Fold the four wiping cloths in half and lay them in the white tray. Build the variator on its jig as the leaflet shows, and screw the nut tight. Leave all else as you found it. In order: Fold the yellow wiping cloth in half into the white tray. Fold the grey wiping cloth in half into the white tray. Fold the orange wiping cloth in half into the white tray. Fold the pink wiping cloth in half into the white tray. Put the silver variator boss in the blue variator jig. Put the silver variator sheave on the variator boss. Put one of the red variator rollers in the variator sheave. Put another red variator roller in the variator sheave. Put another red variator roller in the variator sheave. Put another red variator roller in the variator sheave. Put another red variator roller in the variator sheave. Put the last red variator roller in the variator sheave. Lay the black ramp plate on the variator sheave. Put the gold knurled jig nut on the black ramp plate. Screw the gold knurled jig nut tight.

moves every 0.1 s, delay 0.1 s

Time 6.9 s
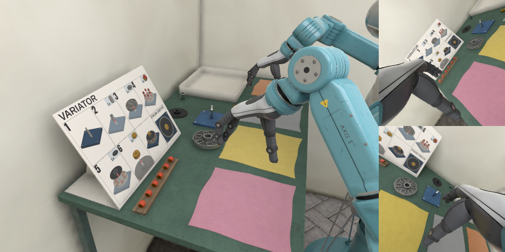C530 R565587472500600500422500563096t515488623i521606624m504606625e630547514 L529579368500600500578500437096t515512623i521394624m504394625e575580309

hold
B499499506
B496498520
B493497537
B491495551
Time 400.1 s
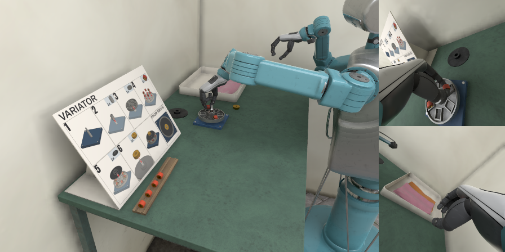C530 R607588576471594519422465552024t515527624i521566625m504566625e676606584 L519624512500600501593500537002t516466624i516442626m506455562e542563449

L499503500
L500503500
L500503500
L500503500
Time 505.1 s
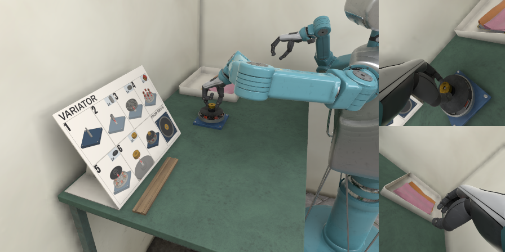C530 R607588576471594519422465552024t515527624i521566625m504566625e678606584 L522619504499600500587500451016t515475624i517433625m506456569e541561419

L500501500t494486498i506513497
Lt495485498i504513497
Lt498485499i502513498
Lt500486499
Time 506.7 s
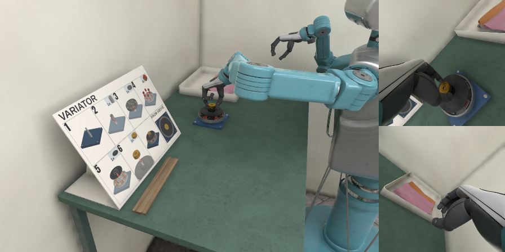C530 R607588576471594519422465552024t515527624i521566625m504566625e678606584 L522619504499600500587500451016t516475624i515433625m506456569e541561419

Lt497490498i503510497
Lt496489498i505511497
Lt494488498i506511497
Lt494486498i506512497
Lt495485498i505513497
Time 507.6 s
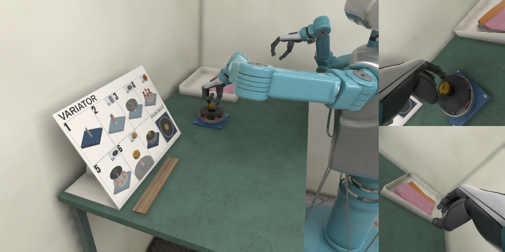C530 R607588576471594519422465552024t515527624i521566625m504566625e678606584 L522619504499600500587500451007t502470624i530439625m506456569e541561419

Lt495501500i503498500
Lt500504500i500495500
Lt507508500i492492500
Lt516509500i485491500
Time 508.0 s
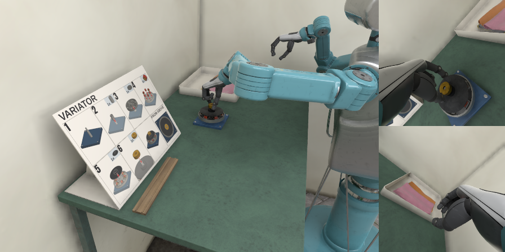C530 R607588576471594519422465552024t515527624i521566625m504566625e678606584 L522619504499600500587500451008t497470624i533438625m506456569e541561419

Lt518507500i483494500
Lt513501499i489499499
Lt506495499i495506499
Lt502489498i500511498
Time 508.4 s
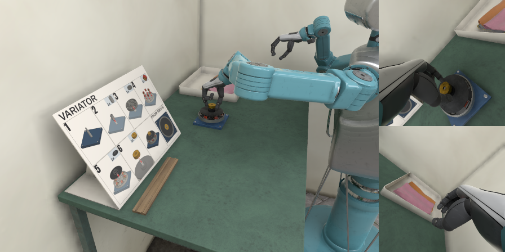C530 R607588576471594519422465552024t515527624i521566625m504566625e678606584 L522619504499600500587500451020t515478624i516430625m506456569e541561419

Lt501488498i501512498
Lt498490498
Lt497490498i503510498
Lt496489498i505510498
Lt495488498i506511497
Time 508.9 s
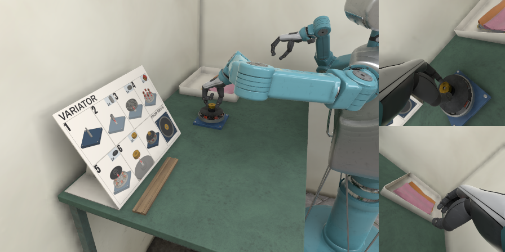C530 R607588576471594519422465552024t515527624i521566625m504566625e678606584 L522619504499600500587500451015t515475624i515433625m506456569e541561419

Lt494487498i506512497
Lt494486498i505513497
Lt496485498i504513497
Lt498485498i502513497
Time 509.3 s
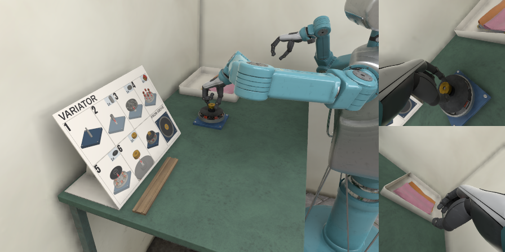C530 R607588576471594519422465552024t515527624i521566625m504566625e678606584 L522619504499600500587500451013t507474624i525436625m506456569e541561419

Li499512497
Lt495498500i503501500
Lt495501500i504498500
Lt497503500i502496500
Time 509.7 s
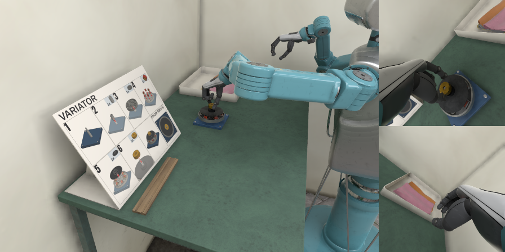C530 R607588576471594519422465552024t515527624i521566625m504566625e678606584 L522619504499600500587500451006t500469624i531440625m506456569e541561419

Lt504506500i496493500
Lt513509500i488491500
Lt518508500i483493500
Lt515504500i486497500
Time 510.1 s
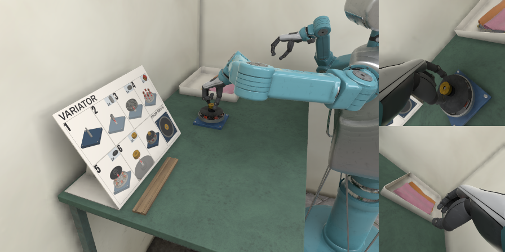C530 R607588576471594519422465552024t515527624i521566625m504566625e678606584 L522619504499600500587500451015t502474624i528433625m506456569e541561419

Lt509497499i493504499
Lt504491499i499510499
Lt501488498i501512498
Lt498489498i501511498
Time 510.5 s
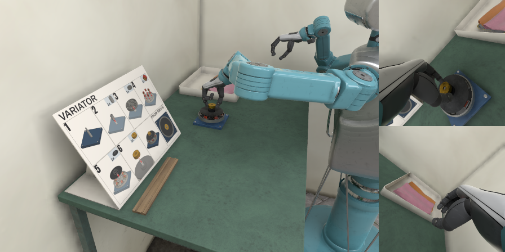C530 R607588576471594519422465552024t515527624i521566625m504566625e678606584 L522619504499600500587500451017t517476624i515433624m506456569e541561419

Li502510498
Lt496490498i503510498
Lt495489498i505511497
Lt494488498i506511497
Lt494486498i506512497
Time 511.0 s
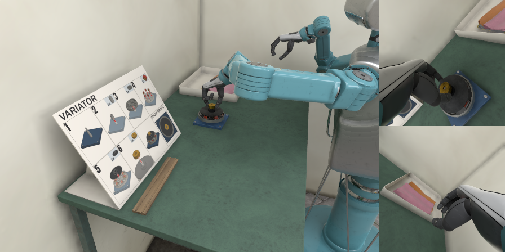C530 R607588576471594519422465552024t515527624i521566625m504566625e678606584 L522619504499600500587501451015t513475624i518434625m506456569e541561419

Lt495485498i505513497
Lt497485498i503513497
Lt499485498i501513497
Lt496496500i503503500
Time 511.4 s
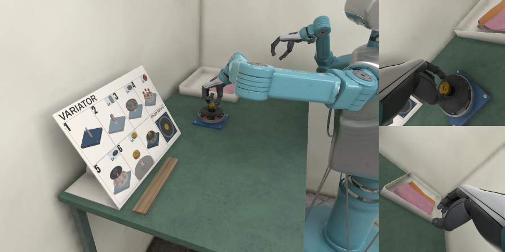C530 R607588576471594519422465552024t515527624i521566625m504566625e678606584 L522619504499600500587500451009t503471624i528438625m506456569e541561419

Lt495499500i504499500
Lt496501500i503497500
Lt501504500i499494500
Lt510508500i491492500
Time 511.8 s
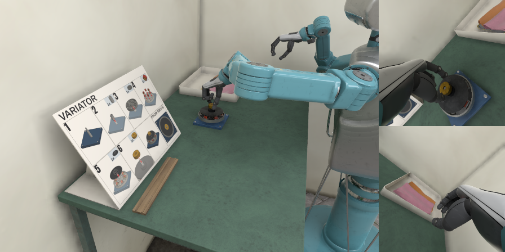C530 R607588576471594519422465552024t515527624i521566625m504566625e678606584 L522619504499600500587500451007t497470624i533439625m506456569e541561419

Lt517509500i484492500
Lt518507500i484495500
Lt511501499i490500499
Lt505493499i496507499
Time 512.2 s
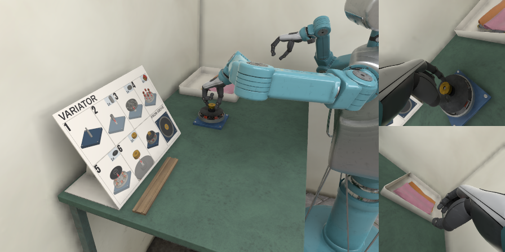C530 R607588576471594519422465552024t515527624i521566625m504566625e678606584 L522619504499600500587500451020t512478624i519430625m506456569e541561419

Lt501488498i500512498
Lt498489498i501511498
Li502510498
Lt497490498i503510498
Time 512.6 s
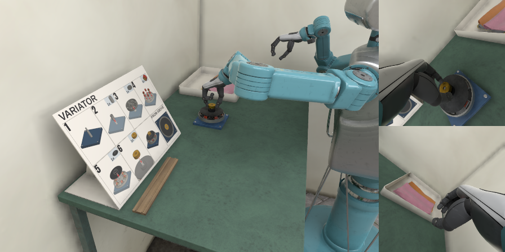C530 R607588576471594519422465552024t515527624i521566625m504566625e678606584 L522619504499600500587500451015t516475624i515433625m506456569e541561419

Lt496489498i505510498
Lt494488498i505511497
Lt494487498i506512497
Lt494486498i505513497
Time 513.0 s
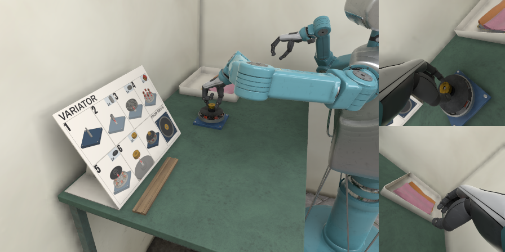C530 R607588576471594519422465552024t515527624i521566625m504566625e678606584 L522619504499600500587501451014t511475624i521434625m506456569e541561419

Lt496485498i504513497
Lt498485498i502513497
Lt495495500i503504500
Lt495498500i503500500
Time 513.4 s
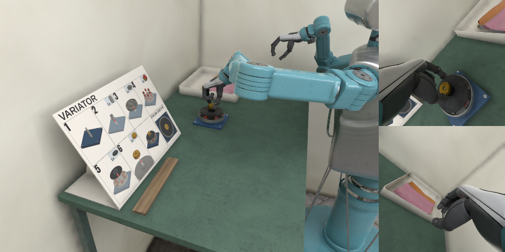C530 R607588576471594519422465552024t515527624i521566625m504566625e678606584 L522619504499600500587500451007t501470624i530440625m506456569e541561419

Lt495500500i503498500
Lt499502500i501496500
Lt507507500i495493500
Lt515509500i487491500
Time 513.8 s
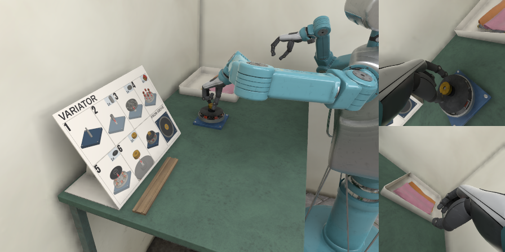C530 R607588576471594519422465552024t515527624i521566625m504566625e678606584 L522619504499600500587500451009t497471624i533437625m506456569e541561419

Lt518508500i482493500
Lt514503499i487498500
Lt507496499i494505499
Lt503490498i500511498
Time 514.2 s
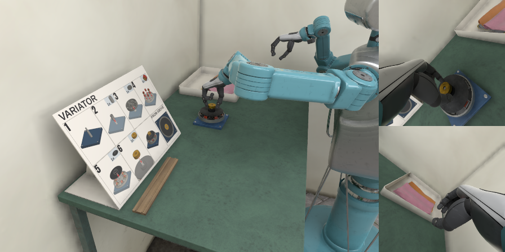C530 R607588576471594519422465552024t515527624i521566625m504566625e678606584 L522619504499600500587500451020t516478624i515430625m506456569e541561419

Lt501488498i502512498
Lt498490498
Lt497490498i502510498
Lt496490498i503510497
Lt495489498i504510497
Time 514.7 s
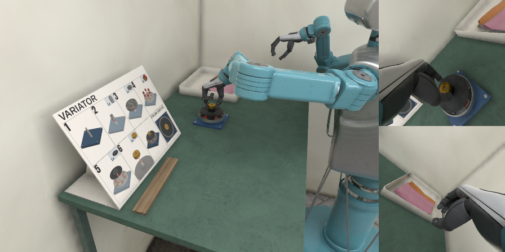C530 R607588576471594519422465552024t515527624i521566625m504566625e678606584 L522619504499600500587500451015t516475624i516434625m506456569e541561419

Lt495488498i505511497
Lt495487498i505511497
Lt496486498i505512497
Lt497486498i503512497
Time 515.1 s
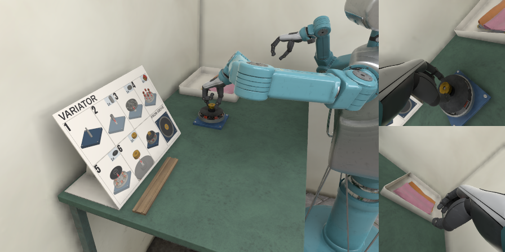C530 R607588576471594519422465552024t515527624i521566625m504566625e678606584 L522619504499600500587500451013t509474624i522435625m506456569e541561419

Li501512497
Lt496498500i503501500
Lt496501500i504498500
Lt497503500i502496500
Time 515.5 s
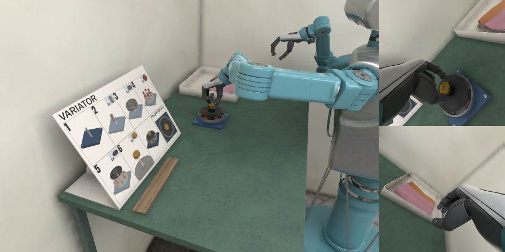C530 R607588576471594519422465552024t515527624i521566625m504566625e678606584 L522619504499600500587500451009t502471624i529438625m506456569e541561419

L500501500t503505500i497494500
Lt510507500i490493500
Lt515506500i485494500
Lt514503500i487498500
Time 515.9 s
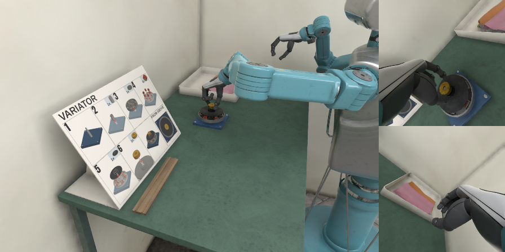C530 R607588576471594519422465552024t515527624i521566625m504566625e678606584 L522619504499600500587500451016t503475624i527432625m506456569e541561419

Lt509498500i493503500
Lt504492499i498509499
Lt501488498i501512498
Lt498489498i501511498
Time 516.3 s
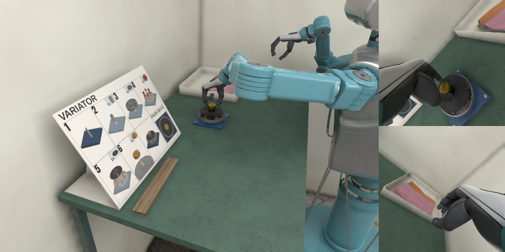C530 R607588576471594519422465552024t515527624i521566625m504566625e678606584 L522619504499600500587500451017t517476624i515432625m506456569e541561419

hold
Li502510498
Lt498490498
Lt498490498i503510498
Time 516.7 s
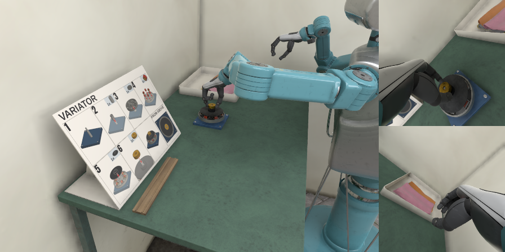C530 R607588576471594519422465552024t515527624i521566625m504566625e678606584 L522619504499600500587500451015t516475624i515433625m506456569e541561419

Lt497490498
Li503510497
Lt498489498
Lt498489498i502510497
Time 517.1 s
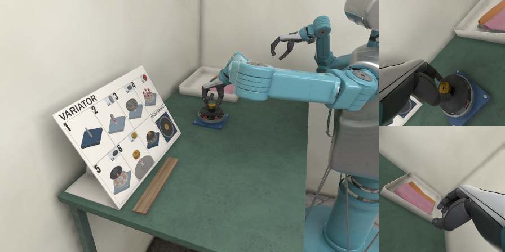C530 R607588576471594519422465552024t515527624i521566625m504566625e678606584 L522619504499600500587501451015t513475624i517434625m506456569e541561419

Lt499499500i502500500
Lt499503500i502497500
Lt499504500i501496500
Lt500503500i499497500
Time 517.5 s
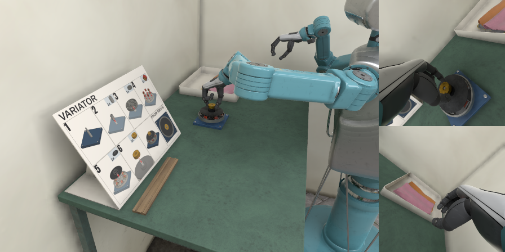C530 R607588576471594519422465552024t515527624i521566625m504566625e678606584 L522619504499600500587500451017t511476624i520433625m506456569e541561419

Lt503502500i497498500
Lt506501500i495499500
Lt506501500i495499500
Lt504498500i497502500
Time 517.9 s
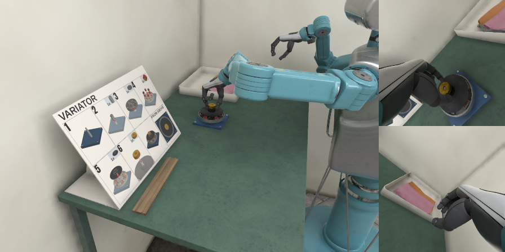C530 R607588576471594519422465552024t515527624i521566625m504566625e678606584 L522619504499600500587500451021t513479624i518430625m506456569e541561419

Lt502493499i500507499
Lt500488498i501512498
Lt500488498i501512498
Lt498490498i501510498
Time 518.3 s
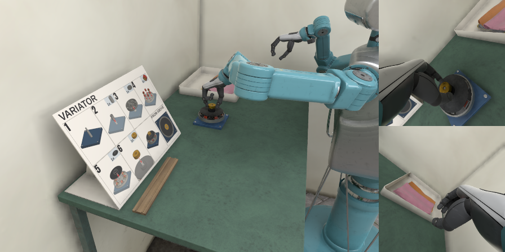C530 R607588576471594519422465552024t515527624i521566625m504566625e678606584 L522619504499600500587500451016t517476624i515433625m506456569e541561419

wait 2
Lt498491498
Li502510498
Lt498490498
hold
Li502510497
